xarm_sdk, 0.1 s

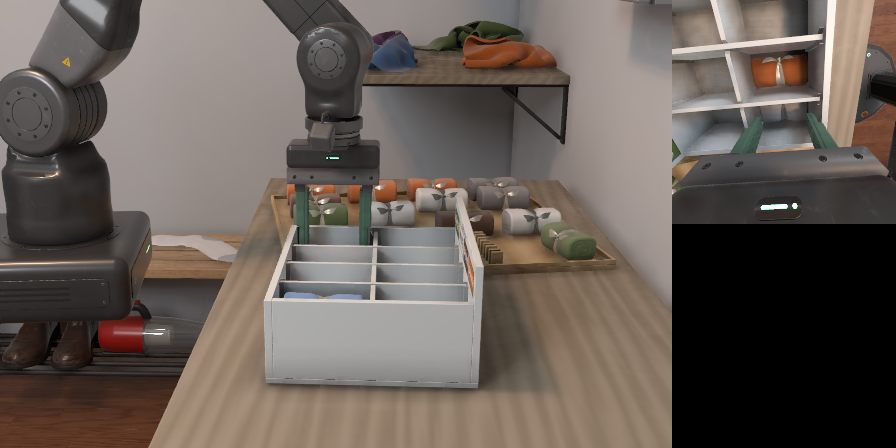R 438 -191 88, 0 0 -100, -99 13 0, 63. Base. Camera 363 -1267 419, 7 96 -28, 100 -7 0
arm.set_servo_cartesian([437.8, -190.8, 87.8, 180.0, 0.1, -97.5])
arm.set_gripper_position(483)
base.move(0.0, 0.0, 0.0)

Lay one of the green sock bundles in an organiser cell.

arm.set_servo_cartesian([438.2, -175.8, 125.8, 180.0, 0.1, -96.8])
arm.set_gripper_position(738)
